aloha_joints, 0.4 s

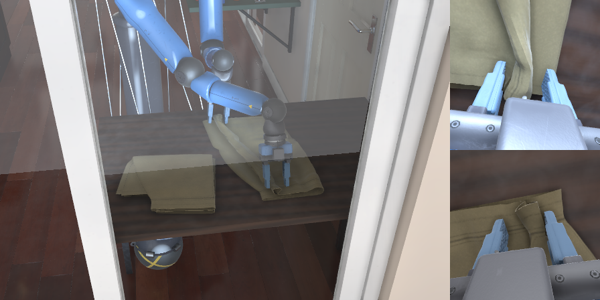R joints -5 43 48 -18 -74 48, 737 -221 33, 31 -26 -91, -65 -76 0, 50. L joints -41 1 113 6 -106 3, 351 -54 29, 4 -17 -98, -65 -75 11, 50. Torso joints 630. Base. Camera 1423 -1279 1037, -53 62 -58, 76 65 0
[-0.721, 0.021, 1.971, 0.110, -1.849, 0.052, 0.53, -0.091, 0.745, 0.833, -0.307, -1.292, 0.843, 0.53, 0.630, 0.000, 0.000, 0.000]

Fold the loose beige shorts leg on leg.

[-0.760, 0.022, 1.970, 0.154, -1.838, 0.109, 0.53, -0.092, 0.741, 0.848, -0.377, -1.377, 0.811, 0.53, 0.630, 0.000, 0.000, 0.000]
